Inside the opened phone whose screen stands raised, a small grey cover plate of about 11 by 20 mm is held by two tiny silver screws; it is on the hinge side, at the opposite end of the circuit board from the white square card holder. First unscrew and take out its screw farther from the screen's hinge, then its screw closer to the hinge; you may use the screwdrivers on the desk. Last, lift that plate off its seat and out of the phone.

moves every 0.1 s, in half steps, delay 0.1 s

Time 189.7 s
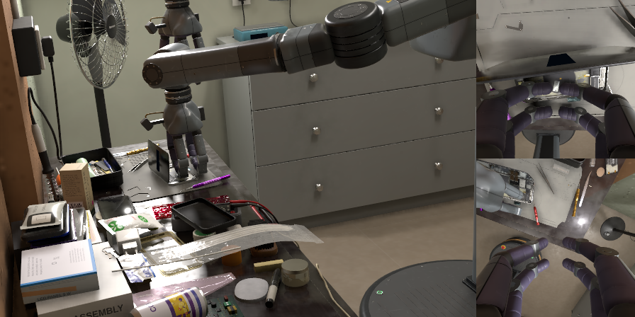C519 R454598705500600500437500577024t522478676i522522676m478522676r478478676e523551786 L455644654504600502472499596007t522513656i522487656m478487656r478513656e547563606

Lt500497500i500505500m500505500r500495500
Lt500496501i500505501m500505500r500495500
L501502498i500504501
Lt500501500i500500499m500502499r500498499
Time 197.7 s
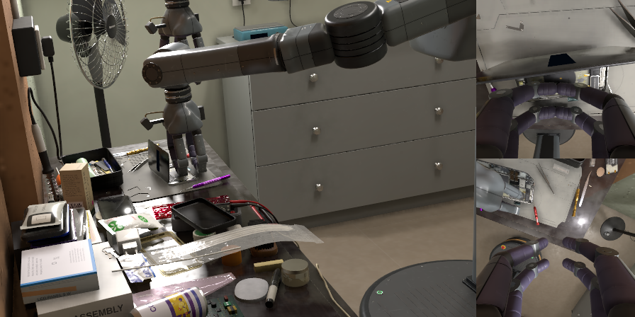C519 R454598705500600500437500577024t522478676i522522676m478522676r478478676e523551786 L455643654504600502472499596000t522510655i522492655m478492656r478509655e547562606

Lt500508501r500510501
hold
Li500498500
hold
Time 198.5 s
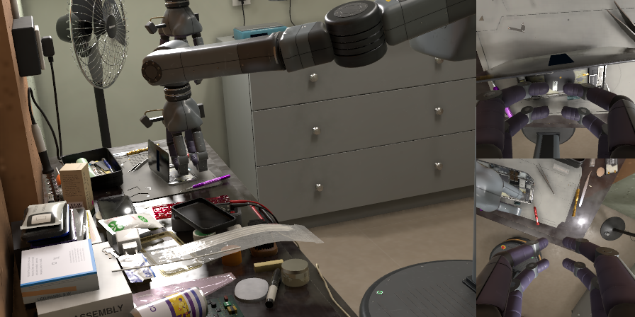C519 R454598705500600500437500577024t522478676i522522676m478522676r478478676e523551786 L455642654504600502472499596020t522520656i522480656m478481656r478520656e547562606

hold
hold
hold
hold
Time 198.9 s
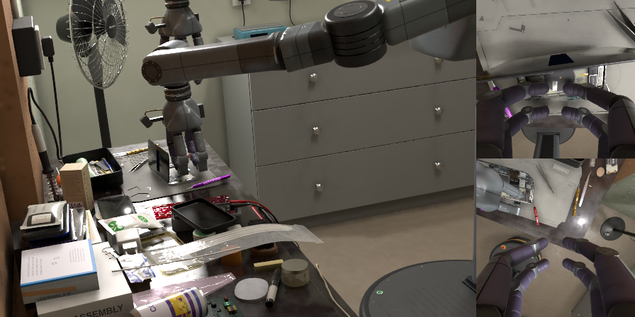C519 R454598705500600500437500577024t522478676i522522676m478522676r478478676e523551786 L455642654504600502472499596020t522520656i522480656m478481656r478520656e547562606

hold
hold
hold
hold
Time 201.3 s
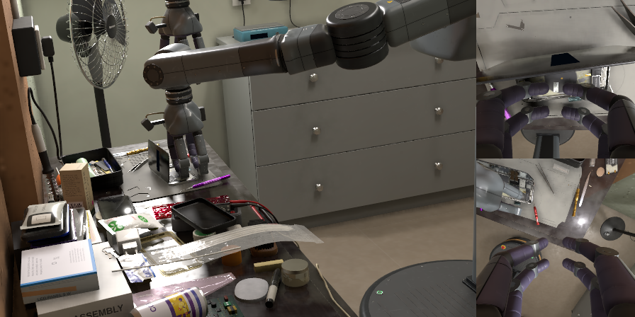C519 R454598705500600500437500577024t522478676i522522676m478522676r478478676e523551786 L456644654503600503472499596020t522519656i522480655m478481656r478520656e547563605

hold
hold
Lt500499501m500501500r500499500
Lt500495501i500504501m500505500r500495500
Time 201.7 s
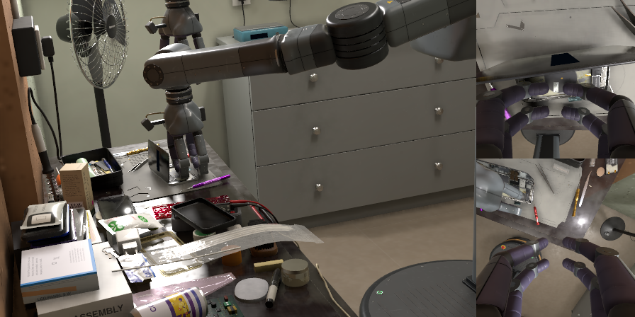C519 R454598705500600500437500577024t522478676i522522676m478522676r478478676e523551786 L456644654503600502472499596020t522519656i522480655m478481656r478520656e547563605

Lt500495500
Lt500496500i500505500m500505500r500495500
Lt500497500i500505500m500505500r500495500
Lt500497500m500505500r500495500
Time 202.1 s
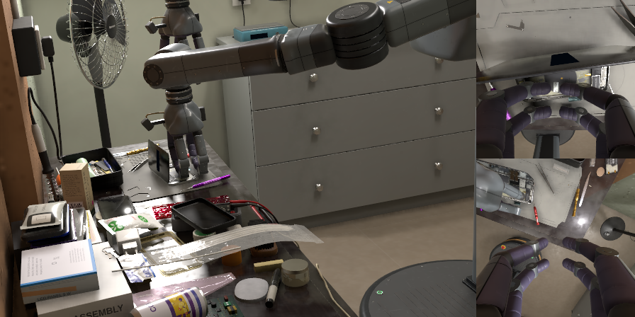C519 R454598705500600500437500577024t522478676i522522676m478522676r478478676e523551786 L456644654503600502472499596010t522514656i522485655m478486656r478515656e547563605

Li500504501m500505500r500495500
Lt500497501i500504501m500505500r500495500
Lt500497501i500504501m500505500r500495500
Lt500496501i500504501
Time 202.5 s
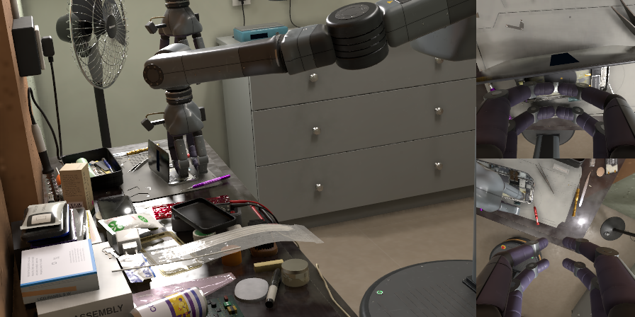C519 R454598705500600500437500577024t522478676i522522676m478522676r478478676e523551786 L456644654503600503472498596002t522511656i522489656m478491656r478509656e547563605

Lt500500499i500502499m500503498r500498498
Lt500498497i500505496m500505496r500495496
Li500506496
Lt500496498i500506497m500506496r500493496
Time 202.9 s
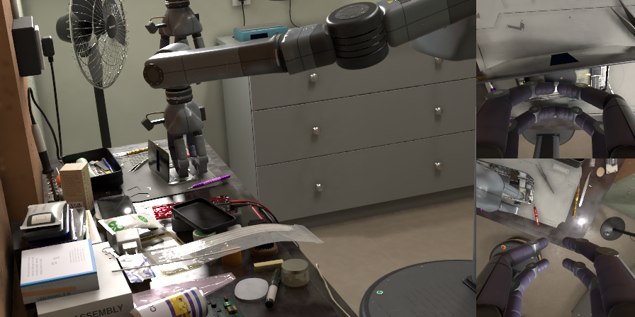C519 R454598705500600500437500577024t522478676i522522676m478522676r478478676e523551786 L456644654503600503472498596002t522511655i522490655m478493656r478508656e547563605

Lm500506497r500494497
hold
hold
hold
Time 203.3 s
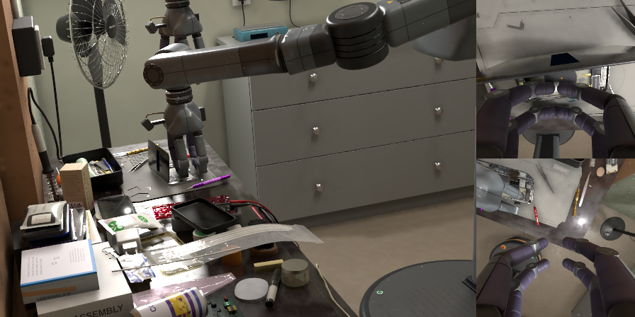C519 R454598705500600500437500577024t522478676i522522676m478522676r478478676e523551786 L456644654503600503472498596002t522511656i522490655m478493656r478508656e547563605

hold
hold
hold
hold
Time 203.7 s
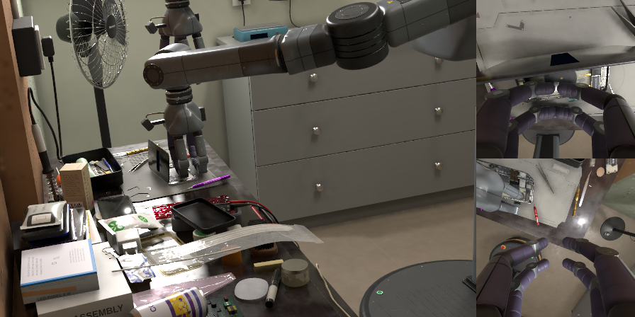C519 R454598705500600500437500577024t522478676i522522676m478522676r478478676e523551786 L456644654503600503472498596002t522511656i522490655m478493656r478508656e547563605

hold
hold
hold
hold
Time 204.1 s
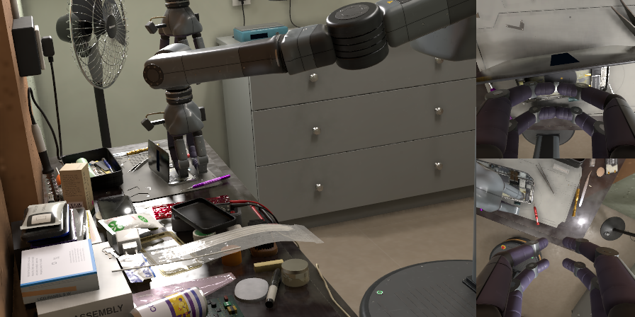C519 R454598705500600500437500577024t522478676i522522676m478522676r478478676e523551786 L456644654503600503472498596002t522511656i522490655m478493656r478508656e547563605

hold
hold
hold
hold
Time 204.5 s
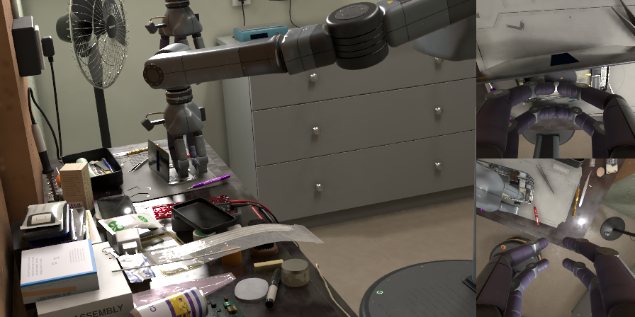C519 R454598705500600500437500577024t522478676i522522676m478522676r478478676e523551786 L456644654503600503472498596002t522511656i522490655m478493656r478508656e547563605

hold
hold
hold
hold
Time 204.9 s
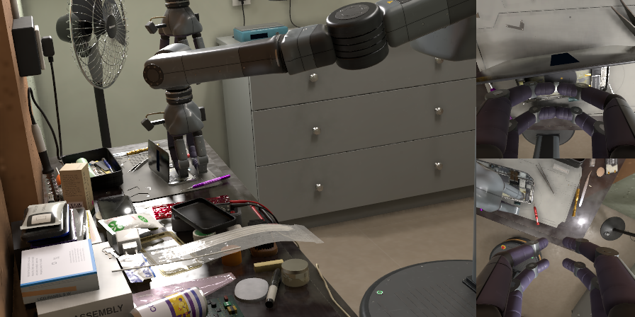C519 R454598705500600500437500577024t522478676i522522676m478522676r478478676e523551786 L456644654503600503472498596002t522511656i522490655m478493656r478508656e547563605

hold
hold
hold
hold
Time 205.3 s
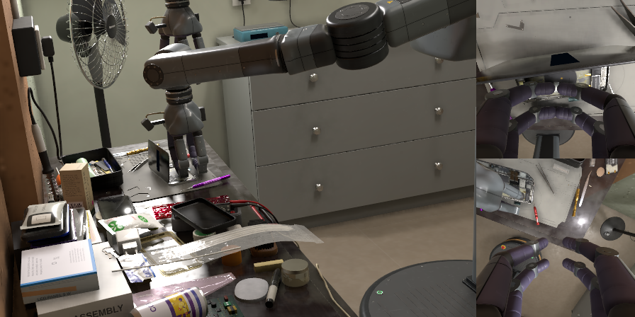C519 R454598705500600500437500577024t522478676i522522676m478522676r478478676e523551786 L456644654503600503472498596002t522511656i522490655m478493656r478508656e547563605

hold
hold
L501500498
L501496498
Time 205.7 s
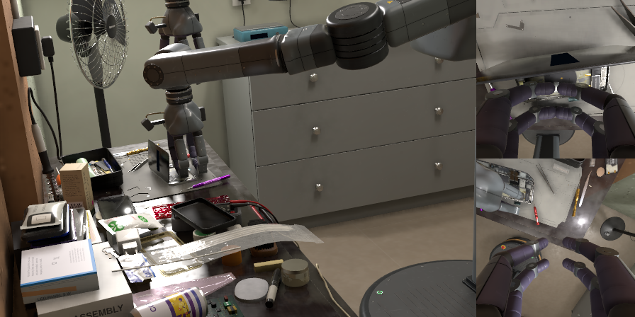C519 R454598705500600500437500577024t522478676i522522676m478522676r478478676e523551786 L456644654503600503472498596001t522510655i522490655m478493656r478508656e547563605

L500486500r500494497
L504480501
L515480504
L527486508
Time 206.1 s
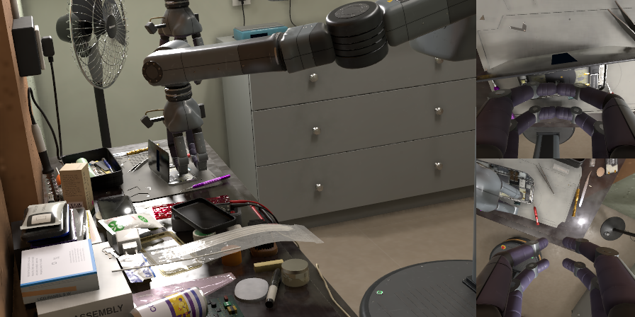C519 R454598705500600500437500577024t522478676i522522676m478522676r478478676e523551786 L457641654504600503472498596000t522509655i522493654m478493656r478508656e548562603

L537492508
L541498509
L535506508t500500501i500501500m500503498r500496498
L528514506t500500501r500497498
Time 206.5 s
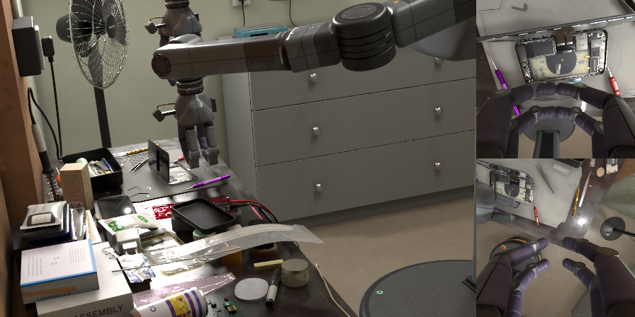C519 R454598705500600500437500577024t522478676i522522676m478522676r478478676e523551786 L464640656503600503472498596000t522509655i522493654m478493656r478508656e551563596

L515518504t500499500r500497499
L506516502
Lt500499499
L500504500m500503498
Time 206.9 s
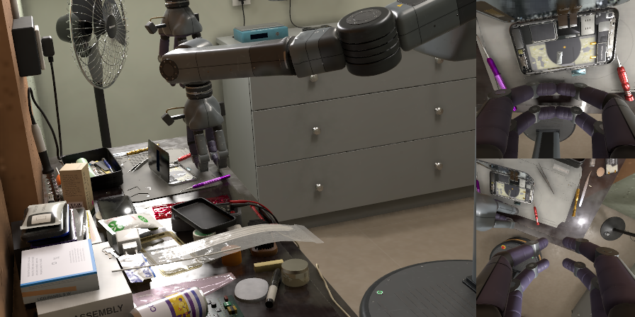C519 R454598705500600500437500577024t522478676i522522676m478522676r478478676e523551786 L467643656504600503472498596000t522509656i522492655m478493656r478508656e551564595

L500504500r500497498
L500506500
Lm500502498
Lr500498499
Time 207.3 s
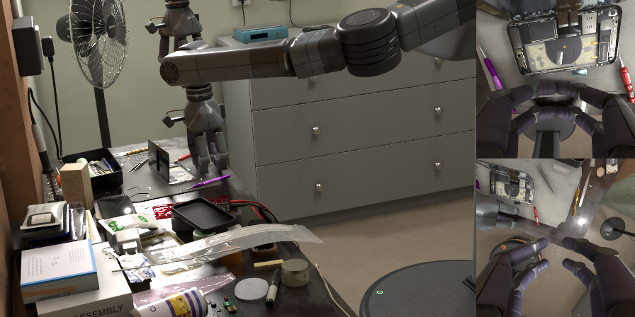C519 R454598705500600500437500577024t522478676i522522676m478522676r478478676e523551786 L467644656504600503472498596000t522509655i522492655m478492656r478508656e551565595

hold
hold
hold
hold
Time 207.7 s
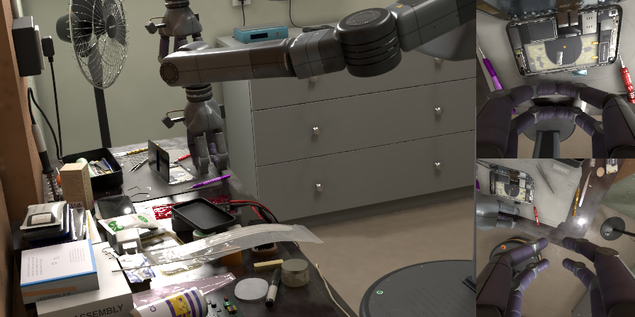C519 R454598705500600500437500577024t522478676i522522676m478522676r478478676e523551786 L467644656504600503472498596000t522509655i522492655m478492655r478508656e551565595

Lm500502499
hold
hold
hold
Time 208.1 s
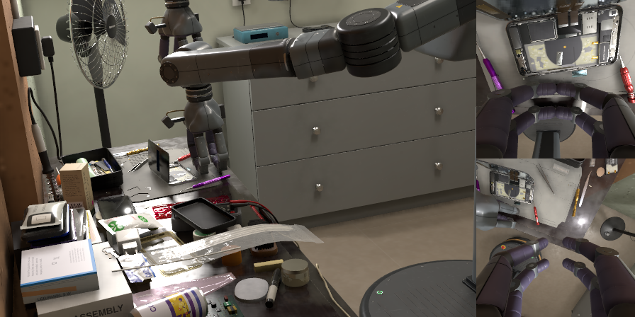C519 R454598705500600500437500577024t522478676i522522676m478522676r478478676e523551786 L467644656504600503472498596000t522509655i522492655m478492656r478508656e551565595

hold
hold
Lr500499499
hold
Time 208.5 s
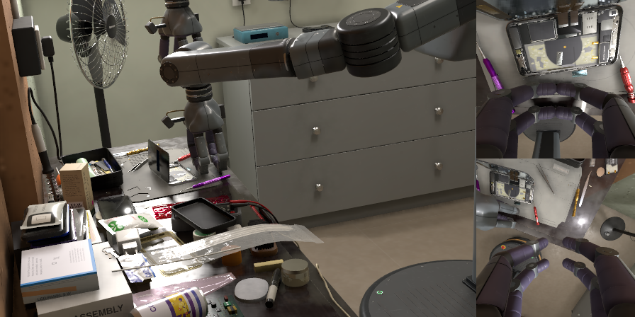C519 R454598705500600500437500577024t522478676i522522676m478522676r478478676e523551786 L467644656504600503472498596000t522509655i522492655m478492656r478508656e551565595

hold
hold
hold
hold
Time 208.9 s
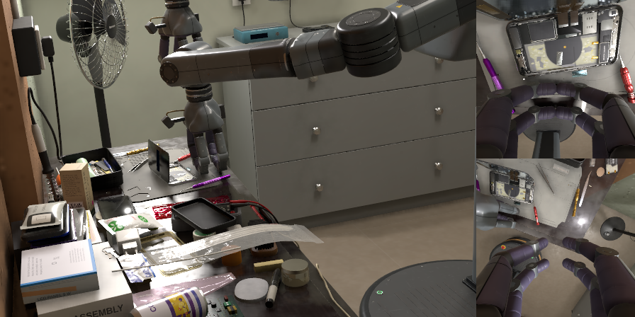C519 R454598705500600500437500577024t522478676i522522676m478522676r478478676e523551786 L467644656504600503472498596000t522509655i522492655m478492655r478508656e551565595

hold
Lr500498499
hold
hold
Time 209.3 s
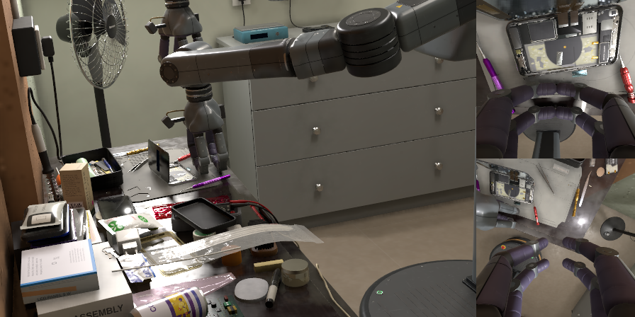C519 R454598705500600500437500577024t522478676i522522676m478522676r478478676e523551786 L467644656504600503472498596000t522509655i522492655m478492655r478508656e551565595

hold
hold
hold
L500498500
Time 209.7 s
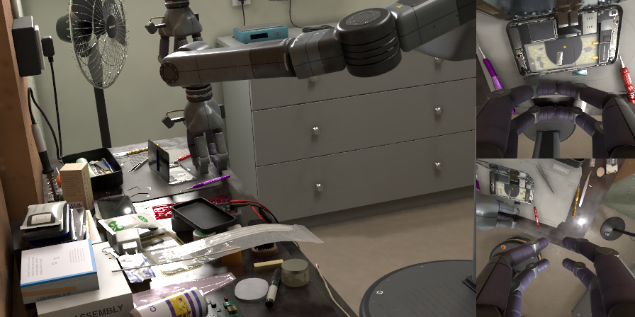C519 R454598705500600500437500577024t522478676i522522676m478522676r478478676e523551786 L467644656504600503472498596000t522509655i522492655m478492655r478508656e551565595

L500488500t500501500i500499500m500500499r500500499
L498478499t500505500i500495501m500494500r500506500
L487478496t500509501i500490501m500488500r500511500
L475482493501500498500t500508501i500490501m500488501r500511501
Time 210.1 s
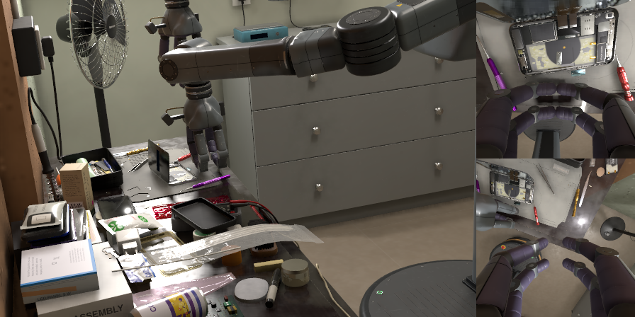C519 R454598705500600500437500577024t522478676i522522676m478522676r478478676e523551786 L466641656504600503472498596003t522512655i522490655m478489655r478511655e551563595

L461490491m500492501
L455498490501500496500t500502500m500497500
L465506492r500501500
L477512494m500501500
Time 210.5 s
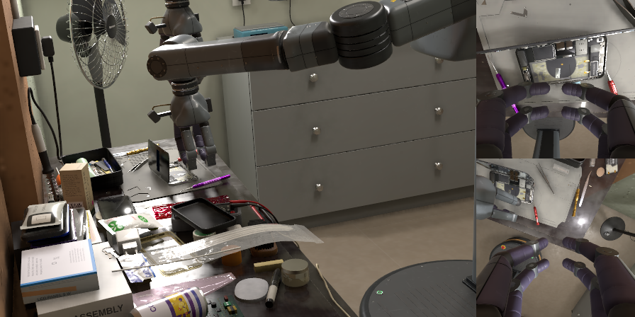C519 R454598705500600500437500577024t522478676i522522676m478522676r478478676e523551786 L458640654507600503472498596018t522519656i522481656m478480656r478520656e547561604

L488510497
L498504499r500499500
Lm500501500
L501500498
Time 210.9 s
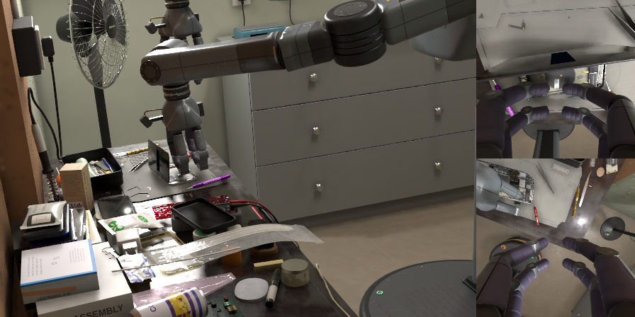C519 R454598705500600500437500577024t522478676i522522676m478522676r478478676e523551786 L456641654506600503472499596019t522519656i522481656m478480656r478520656e547562606

hold
L500500500
hold
hold
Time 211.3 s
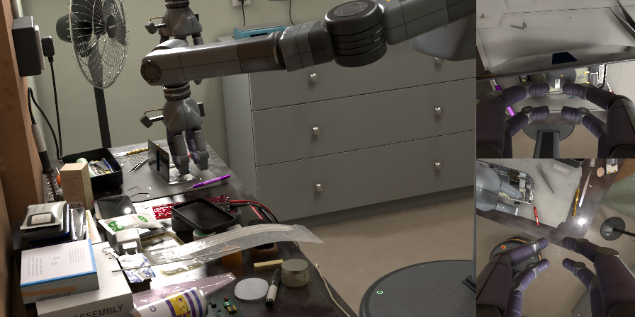C519 R454598705500600500437500577024t522478676i522522676m478522676r478478676e523551786 L456641654506600503472499596019t522519656i522481656m478481656r478519656e547562606

hold
hold
hold
hold
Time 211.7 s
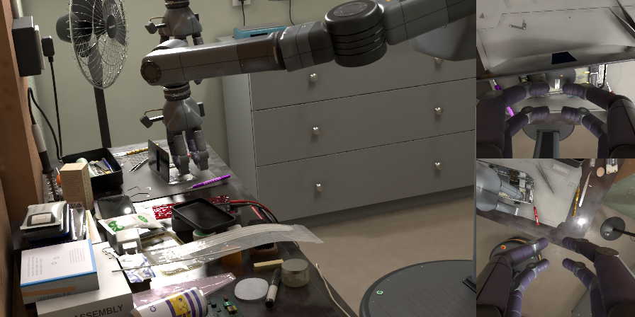C519 R454598705500600500437500577024t522478676i522522676m478522676r478478676e523551786 L456641654506600503472498596019t522519656i522481656m478481656r478519656e547562606

hold
hold
hold
hold
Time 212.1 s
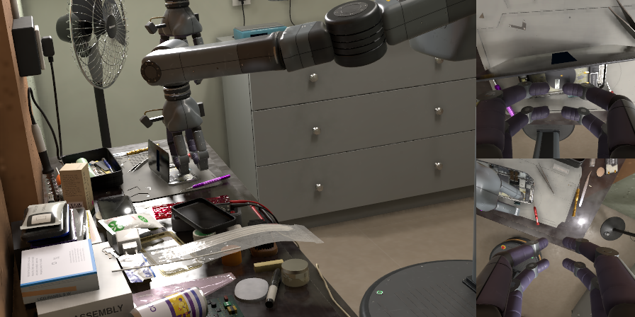C519 R454598705500600500437500577024t522478676i522522676m478522676r478478676e523551786 L456641654506600503472498596019t522519656i522481656m478481656r478519656e547562606

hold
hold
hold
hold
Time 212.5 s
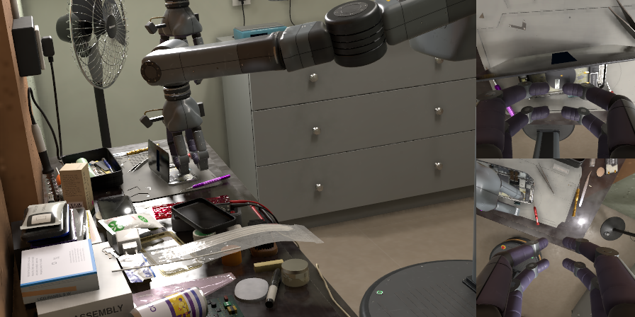C519 R454598705500600500437500577024t522478676i522522676m478522676r478478676e523551786 L456641654506600503472498596019t522519656i522481656m478481656r478519656e547562606

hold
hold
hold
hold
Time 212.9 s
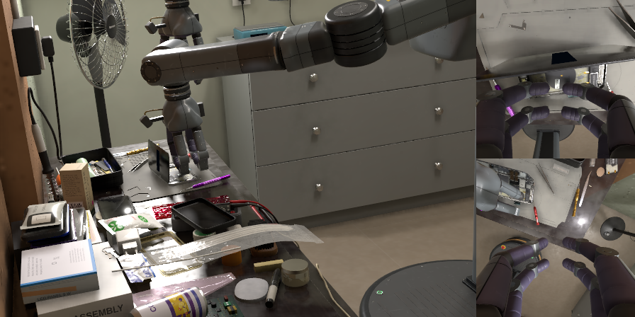C519 R454598705500600500437500577024t522478676i522522676m478522676r478478676e523551786 L456641654506600503472498596019t522519656i522481656m478481656r478519656e547562606

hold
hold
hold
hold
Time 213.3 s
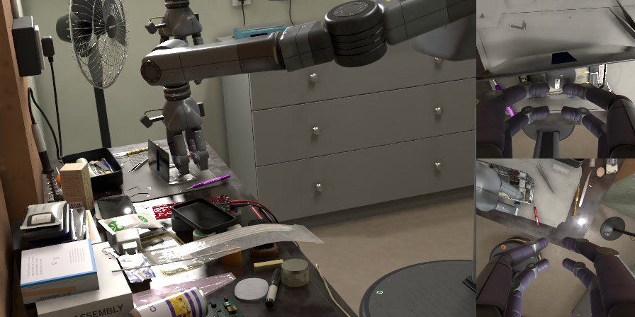C519 R454598705500600500437500577024t522478676i522522676m478522676r478478676e523551786 L456641654506600503472498596019t522519656i522481656m478481656r478519656e547562606

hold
L500506500
L499510502
L499510502
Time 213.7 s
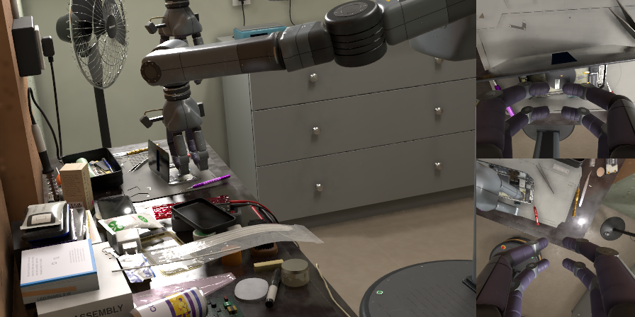C519 R454598705500600500437500577024t522478676i522522676m478522676r478478676e523551786 L456642654506600503472499596019t522519656i522481656m478481656r478519656e547562606

L500508500
L502506499
L502504501
hold
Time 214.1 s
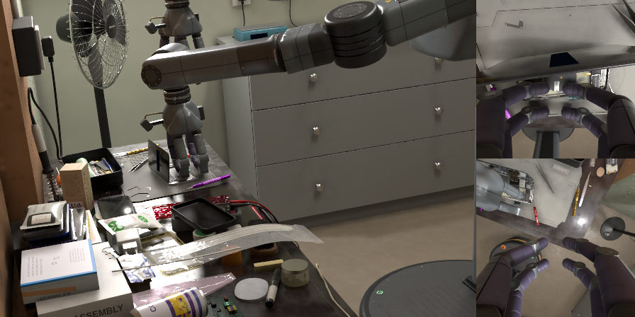C519 R454598705500600500437500577024t522478676i522522676m478522676r478478676e523551786 L456644654506600503472498596018t522519656i522481656m478481656r478519656e547562606

hold
hold
hold
hold
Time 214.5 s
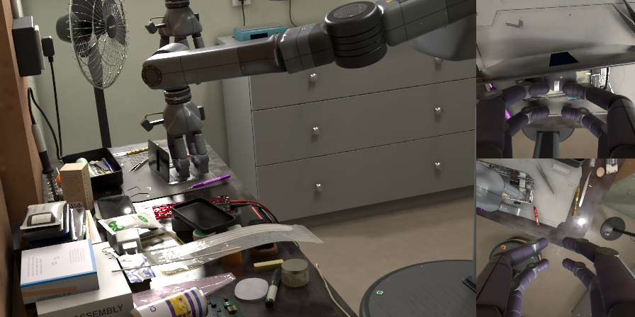C519 R454598705500600500437500577024t522478676i522522676m478522676r478478676e523551786 L456644654506600503472499596018t522519656i522481656m478481656r478519656e547562606

Lt500496500i500504500m500505500r500495500
hold
Lt500496500i500505500m500505500r500495500
Lt500497500i500504501m500505500r500495500
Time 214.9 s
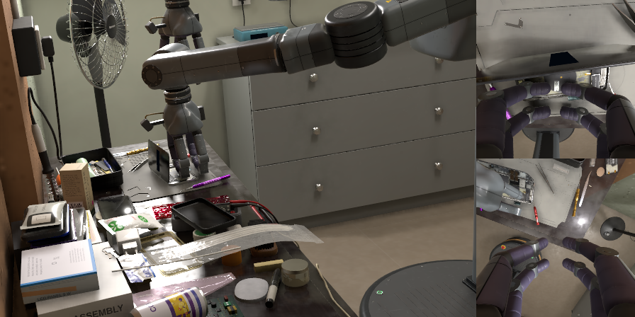C519 R454598705500600500437500577024t522478676i522522676m478522676r478478676e523551786 L456644654506600503472499596012t522515656i522484655m478485656r478515656e547563606

Lt500497500i500504501m500505500r500495500
Li500504501m500505500r500495500
Lt500497500i500504500m500505500r500495500
Lt500496500i500505500m500505500r500495500
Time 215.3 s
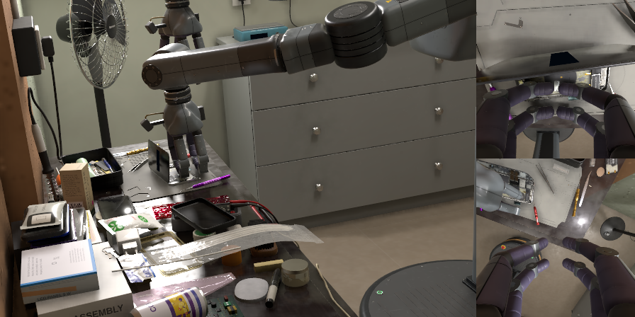C519 R454598705500600500437500577024t522478676i522522676m478522676r478478676e523551786 L456644654506600503472499596004t522512656i522489655m478490656r478510656e547563606

Lt500499501i500501501
Lt500500499i500503499m500502498r500498498
Lt500498498i500505497m500504496r500496496
hold
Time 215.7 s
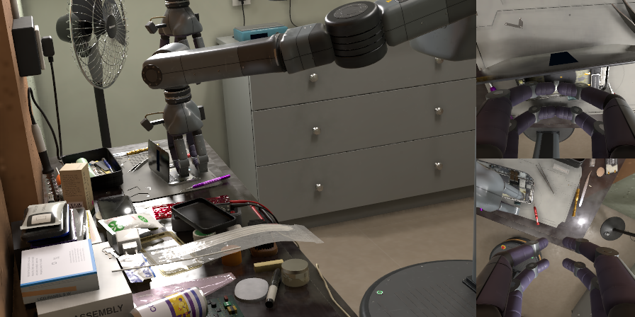C519 R454598705500600500437500577024t522478676i522522676m478522676r478478676e523551786 L456644654506600503472499596002t522511656i522490656m478492656r478508656e547562606

Lt500496498i500506497m500505497r500495497
Lm500505498r500495498
hold
hold
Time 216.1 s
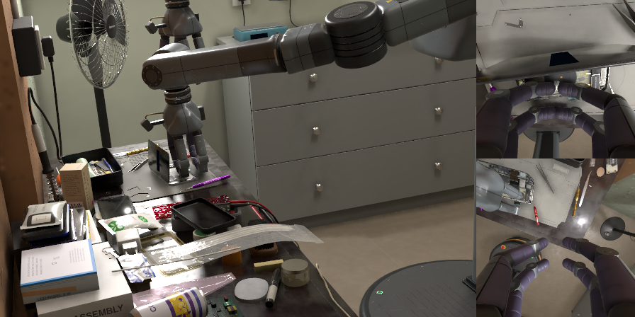C519 R454598705500600500437500577024t522478676i522522676m478522676r478478676e523551786 L456644654506600503472498596002t522511656i522490656m478493655r478508655e547563606

hold
hold
hold
hold
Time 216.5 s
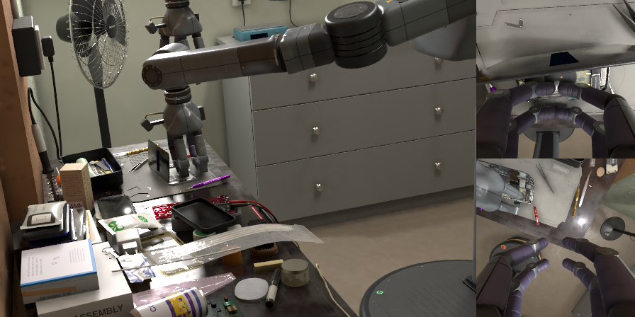C519 R454598705500600500437500577024t522478676i522522676m478522676r478478676e523551786 L456644654506600503472498596002t522511656i522490656m478493656r478508656e547563606

L500502500
L500500500
L500498500
Li500503499
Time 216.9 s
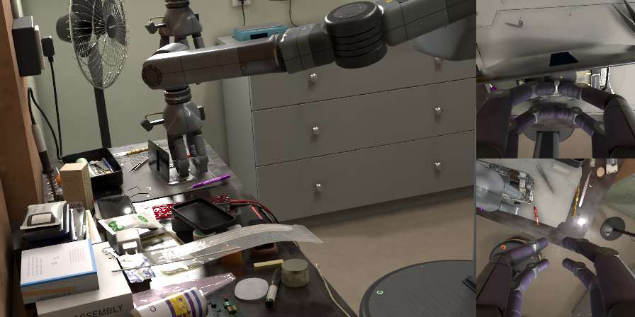C519 R454598705500600500437500577024t522478676i522522676m478522676r478478676e523551786 L456644654506600503472499596000t522509655i522493654m478493656r478508656e547562606

L500494500i500503499
L500494500
L500492500
L501492498
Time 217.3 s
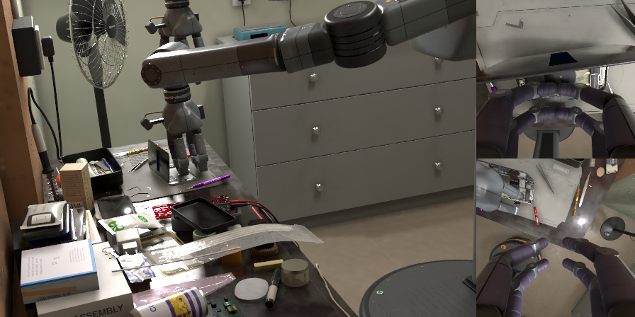C519 R454598705500600500437500577024t522478676i522522676m478522676r478478676e523551786 L456643654506600503472499596000t522509655i522494655m478493656r478508656e547562606

hold
L500498500t500499500i500501500m500503499r500496499
hold
Lr500497499
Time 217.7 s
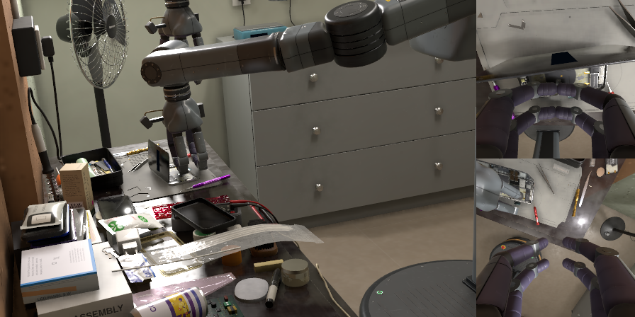C519 R454598705500600500437500577024t522478676i522522676m478522676r478478676e523551786 L456642654506600503472498596000t522509655i522493655m478492656r478508656e547562606

Lr500497498
hold
Lm500503498
hold
